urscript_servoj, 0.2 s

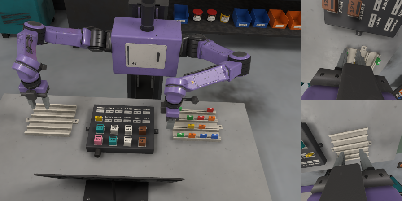R joints 140 68 56 92 -26 -129 66, 481 -414 148, 0 0 -100, 2 -100 0, 46. L joints 113 37 82 98 -34 -113 8, 494 119 93, 1 0 -100, -100 -2 -1, 28. Torso joints 627. Base. Camera 1230 15 1030, -68 2 -74, -3 100 5
servoj([2.4514, 1.1799, 0.9732, 1.6100, -0.4495, -2.2456, 1.1558]) # right
rq_move(131) # right
servoj([1.9684, 0.6378, 1.4226, 1.7019, -0.5988, -1.9744, 0.1454]) # left
rq_move(180) # left
set_torso([0.627])
set_base([0.000, 0.000, 0.0000])

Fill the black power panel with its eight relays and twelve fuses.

servoj([2.4508, 1.1800, 0.9732, 1.6104, -0.4506, -2.2452, 1.1557]) # right
servoj([1.9582, 0.7950, 1.4169, 1.7276, -0.6087, -2.0328, 0.0519]) # left
set_base([0.000, 0.000, 0.0003])
